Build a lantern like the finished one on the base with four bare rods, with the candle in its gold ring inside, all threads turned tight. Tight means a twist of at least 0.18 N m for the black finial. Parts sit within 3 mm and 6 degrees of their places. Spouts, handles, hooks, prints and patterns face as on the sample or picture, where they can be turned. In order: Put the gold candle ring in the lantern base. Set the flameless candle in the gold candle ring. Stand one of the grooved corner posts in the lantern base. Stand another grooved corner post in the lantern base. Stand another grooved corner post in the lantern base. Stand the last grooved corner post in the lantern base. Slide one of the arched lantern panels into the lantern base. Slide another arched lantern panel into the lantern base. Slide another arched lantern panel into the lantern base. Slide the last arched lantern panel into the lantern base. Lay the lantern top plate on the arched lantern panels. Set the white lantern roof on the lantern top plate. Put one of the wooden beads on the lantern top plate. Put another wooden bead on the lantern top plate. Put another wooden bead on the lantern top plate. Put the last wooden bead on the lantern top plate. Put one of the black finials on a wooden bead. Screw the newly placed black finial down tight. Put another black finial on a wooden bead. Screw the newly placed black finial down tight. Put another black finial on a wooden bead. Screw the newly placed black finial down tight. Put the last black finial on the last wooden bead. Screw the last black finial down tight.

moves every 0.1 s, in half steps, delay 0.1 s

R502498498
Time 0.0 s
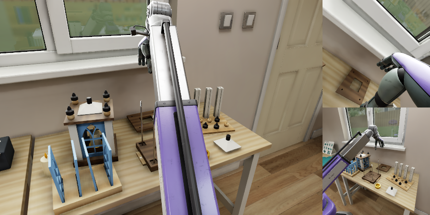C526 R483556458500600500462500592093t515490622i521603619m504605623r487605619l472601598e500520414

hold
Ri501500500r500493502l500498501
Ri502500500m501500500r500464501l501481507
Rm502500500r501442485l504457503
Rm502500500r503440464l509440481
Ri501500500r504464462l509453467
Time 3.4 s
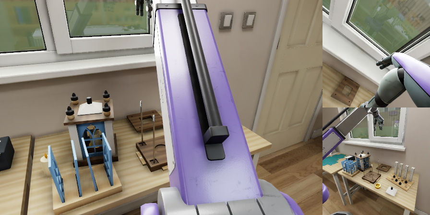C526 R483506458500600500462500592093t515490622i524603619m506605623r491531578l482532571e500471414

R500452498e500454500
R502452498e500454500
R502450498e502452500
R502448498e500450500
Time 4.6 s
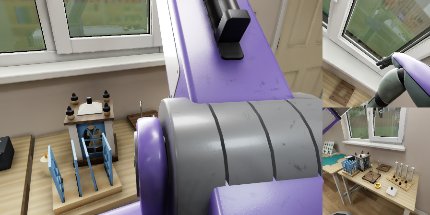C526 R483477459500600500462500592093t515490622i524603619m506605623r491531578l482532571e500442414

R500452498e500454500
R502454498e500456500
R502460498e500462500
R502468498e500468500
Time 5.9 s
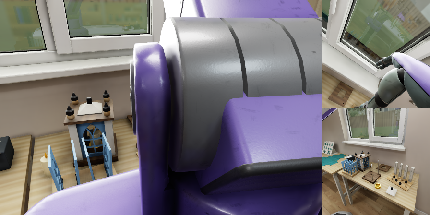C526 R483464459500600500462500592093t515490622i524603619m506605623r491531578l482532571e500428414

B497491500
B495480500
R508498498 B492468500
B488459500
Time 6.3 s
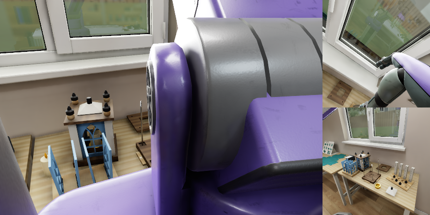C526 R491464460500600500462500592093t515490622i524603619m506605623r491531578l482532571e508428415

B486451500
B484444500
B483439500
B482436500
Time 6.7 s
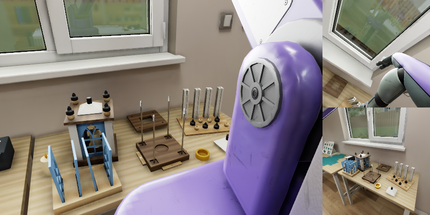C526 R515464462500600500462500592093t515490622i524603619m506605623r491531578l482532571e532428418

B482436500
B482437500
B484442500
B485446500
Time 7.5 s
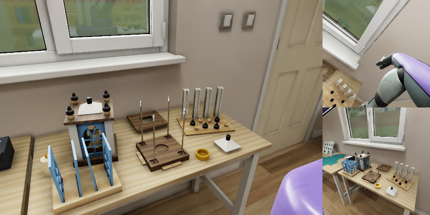C526 R560464468500600500462500592093t515490622i524603619m506605623r491531578l482532571e576428423

hold
hold
hold
hold
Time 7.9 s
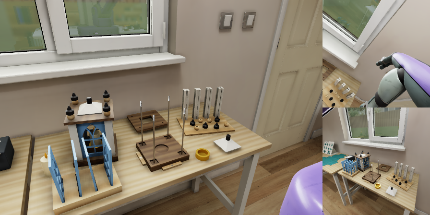C526 R561464468500600500462500592093t515490622i524603619m506605623r491531578l482532571e578428423

hold
R500514492500498500500t500503500i500498501m500497500
R496534486500494500500t500506500i500495502m500494500
R494564476500490500500t500509500i500492502m500491500
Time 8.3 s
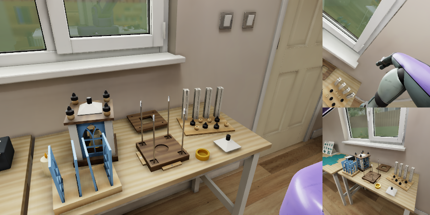C526 R561466467500600500461500592093t515492622i524602620m506603623r491531578l482532571e578428423

R492584470500486500500t500510500i500491503m500490500
R490600464500480500500t500503500i500499500m500498500
R488608462500476500500t501521500i499490502m500488500r500499497l501500498
R488610460500474500500t500502500i500496501m500498500r500500499l501500500
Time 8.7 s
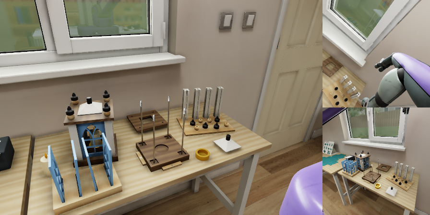C526 R559483462500600500451500587079t515501622i524595622m506595623r491531578l482532571e578443418

R488610460500474500500t500500499i500499500l500500501
R490610460500472502500t500509499i500494501m500494500r500500498l501500499
R490610462500470502500t500497500i500499500m500499500r500501500l500500501
R490610462500470500500t500502500i500497500m500497500r499500500
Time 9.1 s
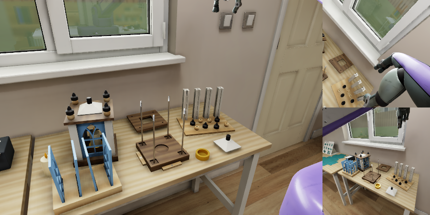C526 R556508453500600500433500575060t515512622i523587623m506587623r492531577l482532569e580468411

R488610462498470500500t500493500i500503500m500503500r500500501
R488610462498470500500
R488610462500470500500
R488610462500472500500i500501500
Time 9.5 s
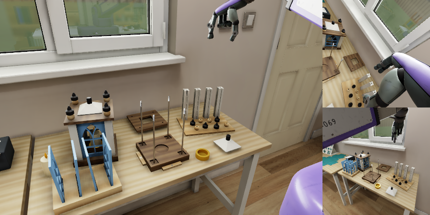C526 R553531446500600500419500559069t515506622i524590623m506590623r492531578l481532571e581487408

R488608462500474500500
R488610462500474502500
R490610460500476502500
R490610462500478500500
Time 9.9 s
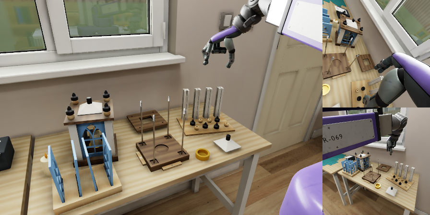C526 R551550439500600500411500546070t515505622i524590623m506590623r492531578l482532571e581501405

R488610462500480500500
R488610462500486500500
R488610462
R488610462
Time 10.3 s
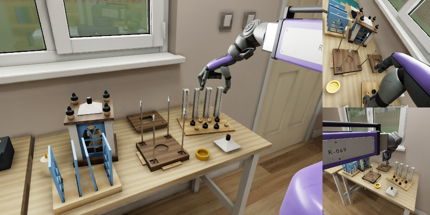C526 R548576431500600500406500535070t515505622i524590623m506590623r492531578l482532571e579523400

R488610464
R490610464
R490610464
R488608464
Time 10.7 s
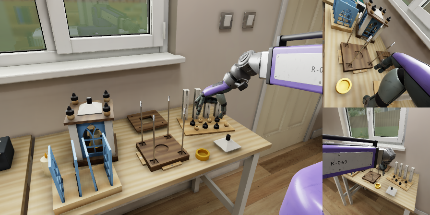C526 R546595425500600500406500535070t515505622i524590623m506590623r492531578l482532571e578537395

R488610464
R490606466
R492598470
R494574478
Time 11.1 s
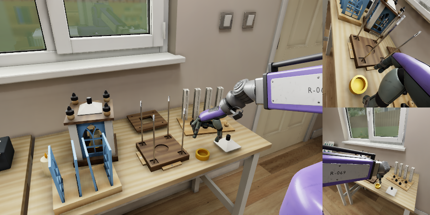C526 R543619417500600500406500535070t515505622i524590623m506590623r492531578l482532571e575559389

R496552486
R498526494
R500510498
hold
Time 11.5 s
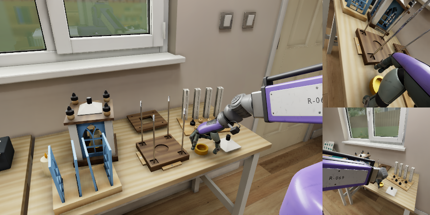C526 R542627415500600500406500535070t515505622i524590623m506590623r492531578l482532571e575565388

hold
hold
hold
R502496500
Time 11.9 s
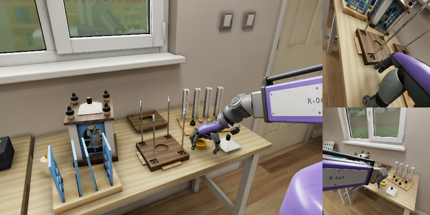C526 R542627415500600500406500535070t515505622i524590623m506590623r492531578l482532571e575565387

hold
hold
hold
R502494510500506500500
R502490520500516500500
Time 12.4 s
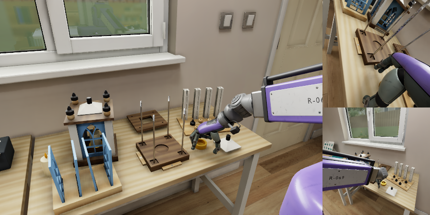C526 R543626416500600500406500535070t515505622i524590623m506590623r492531578l482532571e575564387

R502488532500528500500
R502488540500538500500
R502488546500548500500
R502490548500552500500
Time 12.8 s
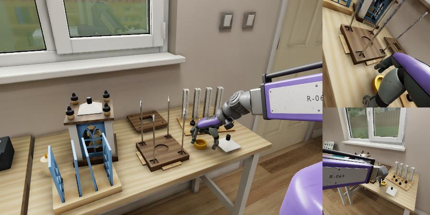C526 R543624424500600500418500557070t515505622i524590623m506590623r492531578l482532571e573562389

R502496548500550500500
R502504544502546500500
R502512532502536500500
R502518518502524500500
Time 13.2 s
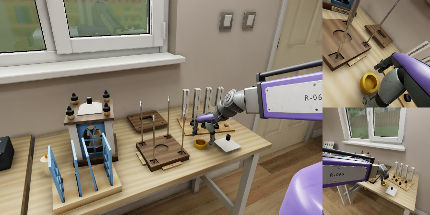C526 R543625432500600500440500580070t515505622i524590623m506590623r492531578l482532571e569563391

R500514508500512500500
hold
hold
hold
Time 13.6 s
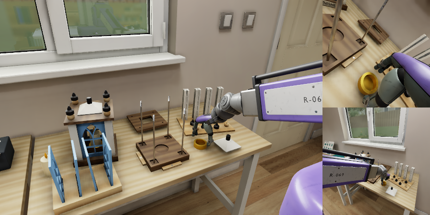C526 R543626433500600500444500583070t515505622i524590623m506590623r492531578l482532571e568565391

R502512498t500504500i500498500m500497500
R500526498t500505500i500496500m500495500
R500528498i500495500
R500518500t499503500i500494500m500495500
Ri500494500m500495500
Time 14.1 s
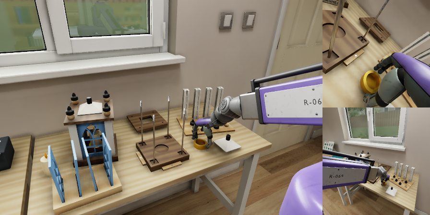C526 R543631433500600500444500583061t516510622i523585623m506585623r492531578l482532571e568569391

Rt500502500i500494500m500495500
Rt500502500i500494500m500494500
Rt500503500i500494500m500494500
Rt500501500i500499500m500494500
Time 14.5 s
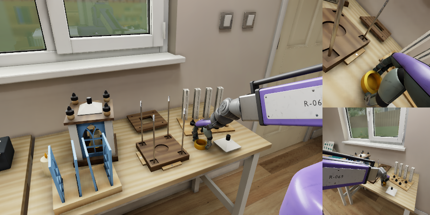C526 R543631433500600500444500583052t515512622i524579623m506579623r492531578l482532571e568569391

Rt500505499i500499500m500498499
Rt501516498i499494500m500494498r500499496l501500497
Rt502524495i499489499m500489497l502499496
Rt502524494i499487498m500486496r500499496
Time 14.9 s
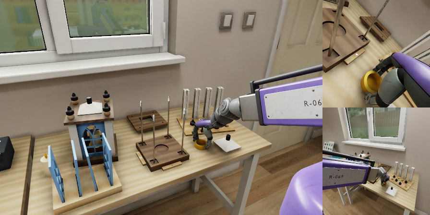C526 R543631433500600500444500583050t515513622i524578623m506578623r492531577l482532569e568569391

R500490498t502525494i499485498m500485496r500499496l502500496
R500472500t501525494r500499496l502500496
R492446502500502500500r500499496l501499496
R478422508498504498500r500499496l501499496
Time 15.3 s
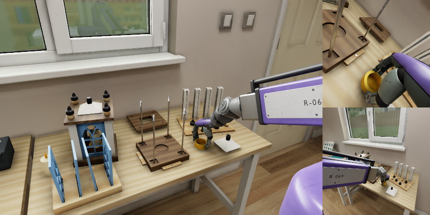C526 R543629433500600500444500583048t515514622i524577623m506577623r492530573l483531564e568567391

R462406512498506498500
R450396516496508498500r500499496l501500497
R446392510496508498500
R444390504496510498500t502525494r500499496
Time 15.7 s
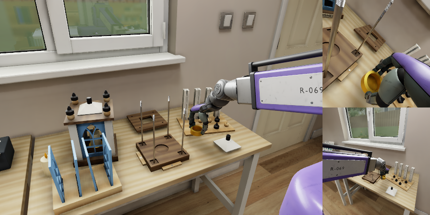C526 R535610436501600497448503585048t515514622i524577623m506577623r492528568l484530559e559548393

R446392490498510500500r500500496l500501499
R446396480498512500500
R442402466500512500500
R434416454502512502500
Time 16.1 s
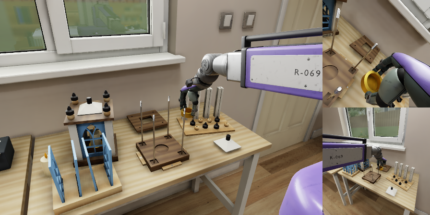C526 R524589433502600496455505589048t515514622i524577623m506577623r492528565l483531557e548531389

R426452448502512504500
R422506450504512504500t503526494r499501497l501500500
R430556462504512502500
R446592474504512502500
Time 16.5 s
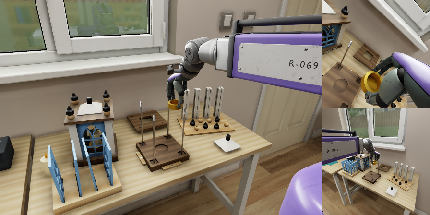C526 R511582425501600497462503592048t515514622i524577623m506577623r492528565l483531557e539528381

R464608486502510502500
R478616492502506502500
R488614496500504502500
R494608496
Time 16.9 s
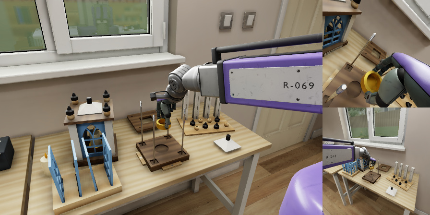C526 R502602421500600499468500595048t516514622i524577623m506577623r492529564l483531556e530545378

R500592498
R502568498
R502544500
hold
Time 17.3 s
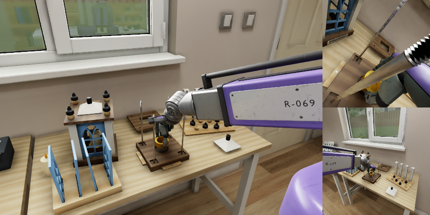C526 R501622421499600499469500595048t516514622i524577623m506577623r492529564l483531556e528562378

R502502500
hold
hold
R502502500
R502506502
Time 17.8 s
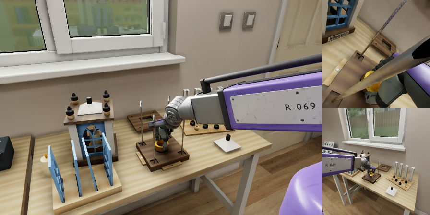C526 R501624421499600499469501595048t516514622i524577623m506577623r492529564l483531556e528563378

R502510502
R502510500
R502510498
R502508498
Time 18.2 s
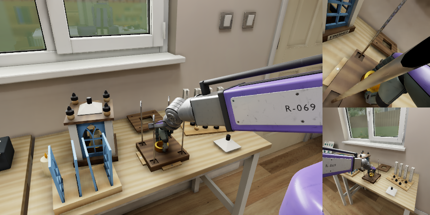C526 R501626421499600499469500595048t516514622i524577623m506577623r492529564l483531556e528565379

R502504500
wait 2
Rt501520496i499490499m500489498r500500499l500500501
Rt500507499i499497500m500496499l500500501
Rt500499500i500501500m500501500r499500500l501500500
R502496500r499500500l501500500
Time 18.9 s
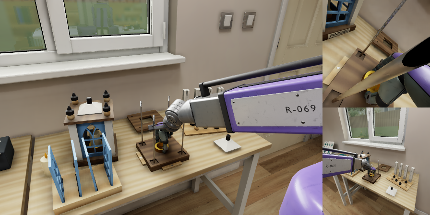C526 R501627421499600499469501595051t515513622i524579623m506579623r492529565l483531556e528566379

Rt500499500r500500499
R502494500t500499500i500501500m500501500r500500499
R502484500t500497500i500503500m500503500
R502466498t500494499i500507500m500508500r500500503l500500504
R500440500t500496500i500507500r500499505l500500508
